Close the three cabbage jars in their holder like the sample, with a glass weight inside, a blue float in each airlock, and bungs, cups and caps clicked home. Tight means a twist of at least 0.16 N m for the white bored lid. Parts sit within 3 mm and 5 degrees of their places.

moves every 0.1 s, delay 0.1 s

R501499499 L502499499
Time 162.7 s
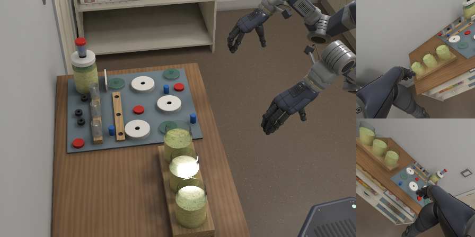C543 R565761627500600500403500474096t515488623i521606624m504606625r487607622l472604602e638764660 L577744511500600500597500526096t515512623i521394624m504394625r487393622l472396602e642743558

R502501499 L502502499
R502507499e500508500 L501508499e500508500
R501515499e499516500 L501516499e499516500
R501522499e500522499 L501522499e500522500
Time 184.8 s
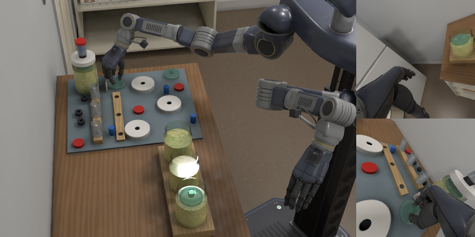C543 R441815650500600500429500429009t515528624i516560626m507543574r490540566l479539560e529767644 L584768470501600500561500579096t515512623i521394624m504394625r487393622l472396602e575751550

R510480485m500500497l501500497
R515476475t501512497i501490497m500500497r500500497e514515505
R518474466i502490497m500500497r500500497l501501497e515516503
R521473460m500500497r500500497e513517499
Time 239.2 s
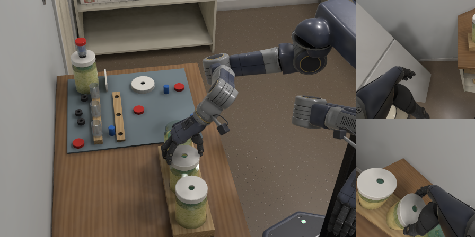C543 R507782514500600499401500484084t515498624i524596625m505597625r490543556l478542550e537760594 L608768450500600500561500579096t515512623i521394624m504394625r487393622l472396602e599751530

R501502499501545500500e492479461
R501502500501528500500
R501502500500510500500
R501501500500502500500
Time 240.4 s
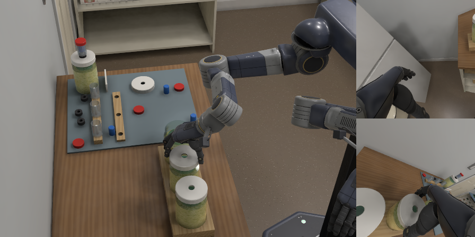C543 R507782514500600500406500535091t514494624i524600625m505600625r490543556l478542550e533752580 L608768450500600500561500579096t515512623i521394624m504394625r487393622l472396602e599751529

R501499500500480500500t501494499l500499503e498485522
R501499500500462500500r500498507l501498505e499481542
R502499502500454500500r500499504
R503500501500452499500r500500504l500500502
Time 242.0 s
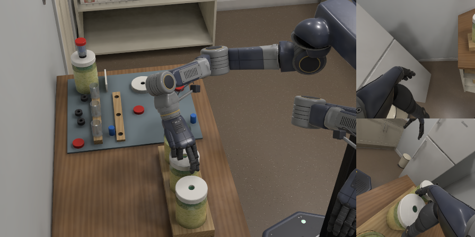C543 R507782514500600500553500415096t515487623i524606624m506606625r490540566l479539560e535752595 L608768450500600500561500579096t515512623i521394624m504394625r487393622l472396602e599751529

hold
hold
Rt500504501i500496501m500496500
Rt500505501i500495501m500495500
Ri500494501m500495500
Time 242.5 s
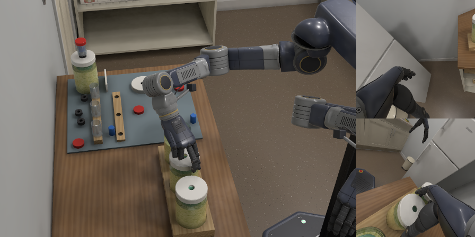C543 R507782515500600500556500417096t515488623i524604625m506605625r490540566l479539560e534750593 L608768450500600500561500579096t515512623i521394624m504394625r487393622l472396602e599751530

Rt500507501i500495500m500495500
Rt500507501i500496500m500495500
Rt500506500i500501500m500495500
Rt500499500m500499500
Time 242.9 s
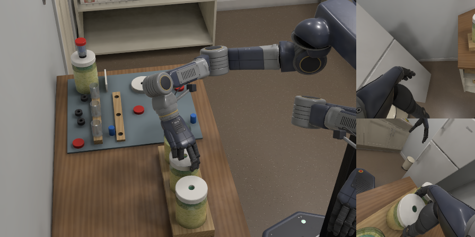C543 R507782514500600500556500417088t515496624i524598625m506598625r490540566l479539560e534750593 L608768450500600500561500579096t515512623i521394624m504394625r487393622l472396602e599751530

Rt500519502i499489501m500491500r500500499l500500499
Rt501540499i499478501m500481499r500500497l500500497
Rt503556492i498472500m500473497
R501499500500504500500r500500497l501500497
R501500500500520501500t503555491i498472500m500473496r500500497
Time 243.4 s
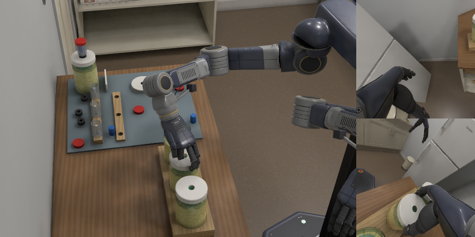C543 R507782515500600500556500417083t515498625i524596626m506596625r490540564l479539557e534750593 L608768450500600500561500579096t515512623i521394624m504394625r487393622l472396602e599751530

R502501500500538501500r500500497l501501498e509509532
R502502500500546500500r500500497l500500498
R501502500500547500500e510501529
R501503500500546500500r500501497l500500498
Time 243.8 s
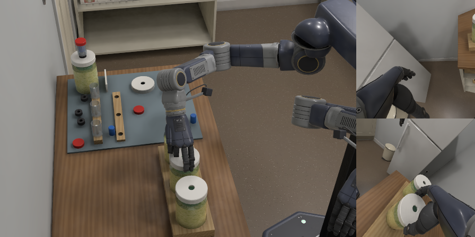C543 R507782515500600500512500401083t515498625i524596626m506597625r490540560l479540555e537753604 L608768450500600500561500579096t515512623i521394624m504394625r487393622l472396602e599751529

R501503499500546500500
R501504499500546500500
R501504500500545500500t505554491r499501499l500501499e495487494
R501505500501546500500e491487484
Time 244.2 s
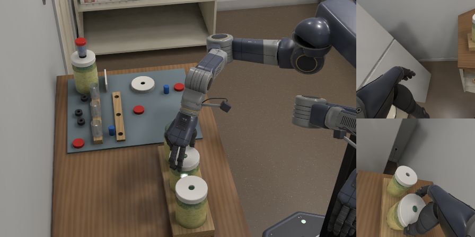C543 R508783514500600500445500416083t514498625i524596626m506596625r490541558l479540553e539751610 L608768450500600500561500579096t515512623i521394624m504394625r487393622l472396602e599751530

R501505500501547500500e489490473
R501505500501548500500r500501499l500501499e488494465
R500506500501547500500e489497457
R500506500501537500500e492497464
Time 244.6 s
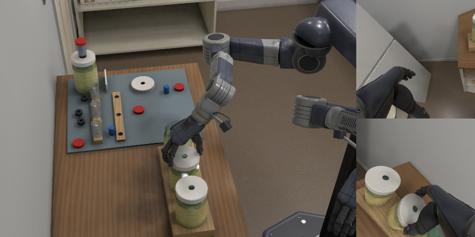C543 R507783514500600499404500471083t514498625i525596626m506596625r490541557l478541552e535746600 L608768450500600500561500579096t515512623i521394624m504394625r487393622l472396602e599751530

R501505501502525500500
R501505501502519500500t509555492m499472497r500501499
R500505501501518499500
R501505502501518499500t512554492e499498482
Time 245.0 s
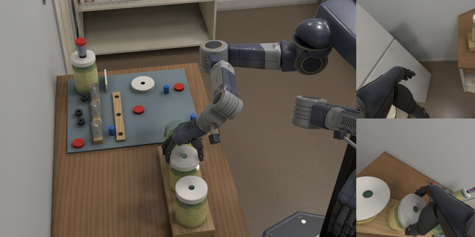C543 R507783514499600499401499513083t511498624i525595626m507597625r490542556l478542551e532744588 L608768450500600500561500579096t515512623i521394624m504394625r487393622l472396602e599751529

R502506501501517500500e498489486
R502505501501511500500e499492488
R501505501501505499500e500499494
R501506500501502499500
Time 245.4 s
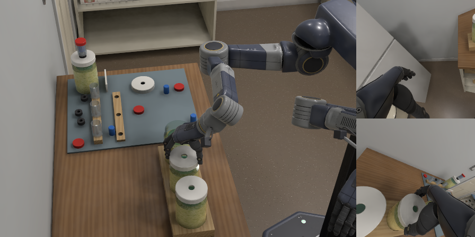C543 R507783514499600499406499534083t514498625i525596626m507597625r490543556l478542551e532741583 L609768450500600500561500579096t515512623i521394624m504394625r487393622l472396602e599752529

Rt509555491i496473500m499473497
R501505500t508547495i497477500m499476497
R501502500t503520501i499490501m499490500
R501499501t500499500i501500500m501500500e500494497
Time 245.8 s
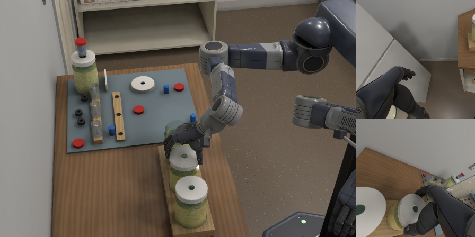C543 R507783514500600499406500535083t514498625i524596625m506596625r490543556l478542551e532741583 L608768450500600500561500579096t515512623i521394624m504394625r487393622l472396602e599751530

R501498501t500498500i500502500m500502500e499491498
Rt500498500i500503500m500503500
Rt501498500i500503500m500504500
R501497500500499500500t501494499i500506499m500508500r500500503l501498502
